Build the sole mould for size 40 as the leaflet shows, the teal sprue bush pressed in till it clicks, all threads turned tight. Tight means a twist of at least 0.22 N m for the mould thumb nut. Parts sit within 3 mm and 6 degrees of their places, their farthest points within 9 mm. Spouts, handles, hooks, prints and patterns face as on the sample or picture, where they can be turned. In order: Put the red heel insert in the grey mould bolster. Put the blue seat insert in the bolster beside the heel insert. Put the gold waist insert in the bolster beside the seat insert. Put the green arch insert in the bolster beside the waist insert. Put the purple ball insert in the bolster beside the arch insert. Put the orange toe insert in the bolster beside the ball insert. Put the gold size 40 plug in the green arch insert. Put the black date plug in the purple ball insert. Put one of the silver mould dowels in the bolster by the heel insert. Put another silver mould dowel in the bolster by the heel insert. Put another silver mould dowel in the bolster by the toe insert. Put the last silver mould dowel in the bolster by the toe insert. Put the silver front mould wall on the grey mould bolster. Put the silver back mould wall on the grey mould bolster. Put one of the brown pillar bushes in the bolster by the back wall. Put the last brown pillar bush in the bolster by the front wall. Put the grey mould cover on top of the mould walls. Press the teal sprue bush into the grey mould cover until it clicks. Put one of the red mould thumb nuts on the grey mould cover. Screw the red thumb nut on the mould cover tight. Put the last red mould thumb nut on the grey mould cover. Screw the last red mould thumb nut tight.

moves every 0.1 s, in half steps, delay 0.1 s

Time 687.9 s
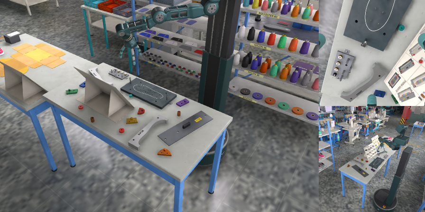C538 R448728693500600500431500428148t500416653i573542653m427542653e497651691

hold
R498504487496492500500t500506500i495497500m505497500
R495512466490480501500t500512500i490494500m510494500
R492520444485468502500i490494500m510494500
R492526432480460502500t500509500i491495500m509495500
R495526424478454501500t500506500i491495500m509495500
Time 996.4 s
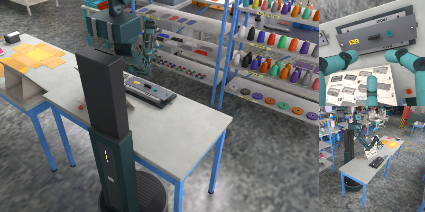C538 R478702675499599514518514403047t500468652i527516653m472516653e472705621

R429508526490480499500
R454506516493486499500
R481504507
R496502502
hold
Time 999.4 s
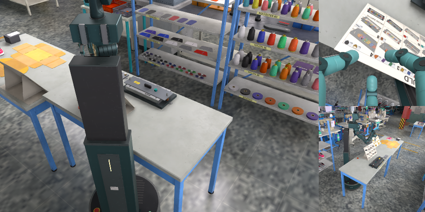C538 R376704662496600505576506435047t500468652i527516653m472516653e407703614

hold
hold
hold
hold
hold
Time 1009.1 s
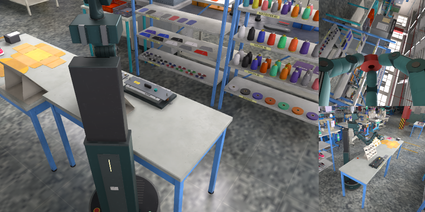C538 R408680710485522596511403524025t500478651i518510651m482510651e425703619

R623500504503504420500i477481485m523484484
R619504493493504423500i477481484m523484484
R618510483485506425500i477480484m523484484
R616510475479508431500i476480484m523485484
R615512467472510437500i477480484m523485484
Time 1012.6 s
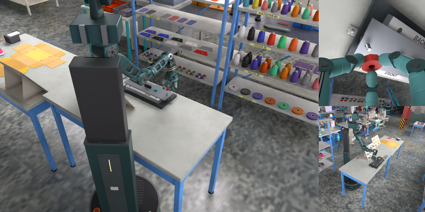C538 R513764647480597516423474559025t500478651i518510651m482510652e468710598

Rt501522488i477479483m521485485
Rt501522488i477479483m521485485
Rt501522488i477479483m521486485
R500498500i477479483m521486485
Rt501522489i477479483m521486485
Rt501522489i477478483m521486485
Rt501522489i477478483m521486485
Ri477478483m521486485
R504494493502500499500t501522488i477478483m521486485
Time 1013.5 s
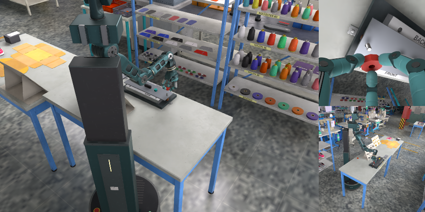C538 R513763647480597516423475559025t500478651i518510651m482510652e468710598

R510486478504502499500t501522488i477478483m521486485
R523484451508506498500t501522488i477478483m521486485
R535490422513510494500t501522488i477478483m521486485
R541510408517510493500t501522488i478478483m521486485
R539540410520506490500t501522488i478478483m521486485
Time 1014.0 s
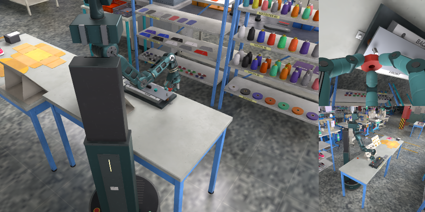C538 R519761635484596524425473561025t500478651i518510651m482510652e467717587

R532568434522500489500t501522488i477478483m521486485
R517588461520494490500t501522489i477478483m521486485
R505590484517492493500t501522489i478478484m521486486
R501578496511492495500t501522489i478478484m521486486
R500560500507494496500t501522488i477478483m521486485
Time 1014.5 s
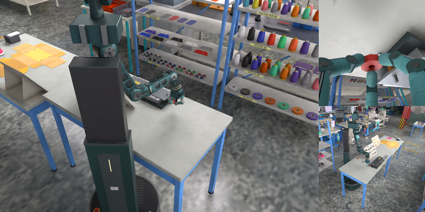C538 R525780623490591540422468553025t500478651i518510651m482510652e460723574

R500542500t501522488i477478483m521486485
R500530500501498498500t501522488i477478483m521486485
R500522500t501522489i478478484m521486486
R498516501t501522489i478478484m521486486
Rt501522489i478478483m521486486
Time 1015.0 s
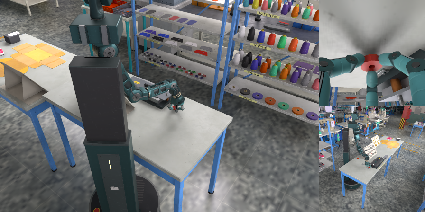C538 R525789623490591541420468550025t500478651i518510651m482510652e460723574

Rt501522489i477478483m520486486
Rt501522489i477477483m520486486
Rt501522488i478478483m520486486
Rt501512495i487489493m511493494
R499496498t500500501i499500500m501500500
R499492498t500499500i501500500m499501500
R499492498t500499500i501501500m498501500
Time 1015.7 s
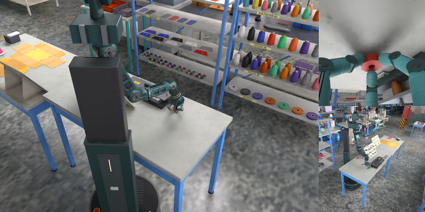C538 R525789623491591541420469551027t500477652i519511652m482510652e460723574

R500492500t500499499i501501500m497501500
R500492500t500498499i502501499m497502500
R500484500498500501500t500493500i507504500m492504500
R500472500496500499500t500494501i507504500
R501466504481500500500t500495502m494503501
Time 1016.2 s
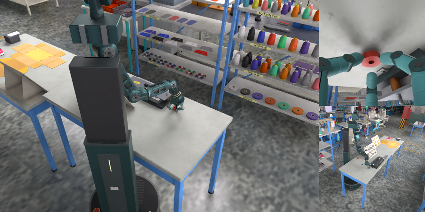C538 R525786623491591541420469551038t500472651i523513652m477513652e460723574

R500470506456502501500t500497501i503502501
R502476512448504501500
R502484514459504502500
R501490510477502501500
R499496502490500501500
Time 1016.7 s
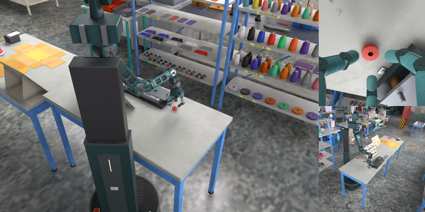C538 R525780624490599510421487560047t500468652i528516653m473516653e466717587

hold
R499498498
hold
R501506504
R500518506
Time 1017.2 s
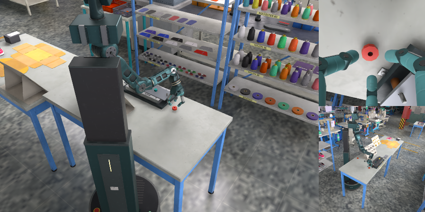C538 R525780624490599507421488560047t500468652i528516653m473516653e467716587

R499528504
R499536502502500499500
R498540501
R500538500
R500526500
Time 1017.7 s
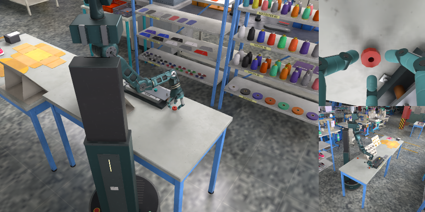C538 R525788625490599508421487560047t500468652i528516653m473516653e468715588

R500512500
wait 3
Rt500499501
R500502500
hold
hold
Rt500505500i495497500m505497500
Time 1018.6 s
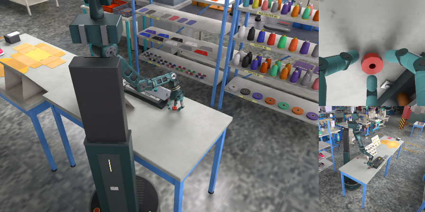C538 R525791625491599508421488560047t500469653i528516653m473516653e468715589

hold
Rt500505500i495497500
Rt500505500i495497500m505497500
Rt500505500i495497500m505497500
Rt500505500i495497500m505497500
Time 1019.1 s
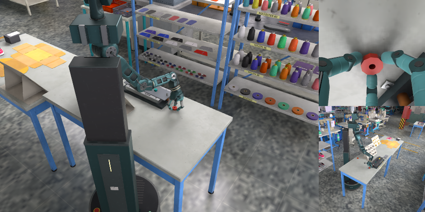C538 R525791625491599508421488560033t500475653i521512653m479512653e468715589

Rt500504498i494496497m506497497
Rt500513494i483490491m517490491
Rt500521489i473484483m527485483
Rt500523488i471483481m529483481
hold
Rm528484482
